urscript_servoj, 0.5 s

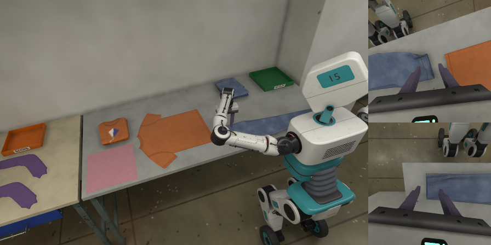R joints 110 73 -92 117 -78 102 -127, 377 -338 882, 0 0 -100, 13 99 0, 62. L joints 126 67 -112 104 106 -98 27, 416 363 901, -1 0 -100, 15 99 0, 59. Torso joints 213. Base. Camera -563 867 1936, 72 -17 -67, -29 -95 -8
servoj([1.9138, 1.2674, -1.6102, 2.0341, -1.3527, 1.7808, -2.2198]) # right
rq_move(132) # right
servoj([2.2062, 1.1709, -1.9583, 1.8207, 1.8541, -1.7151, 0.4745]) # left
rq_move(137) # left
set_torso([0.213])
set_base([0.000, 0.000, 0.0000])

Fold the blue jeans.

servoj([1.9233, 1.2715, -1.6208, 2.0389, -1.3511, 1.7774, -2.3612]) # right
servoj([2.2022, 1.1353, -1.9739, 1.7774, 1.8521, -1.6986, 0.6146]) # left
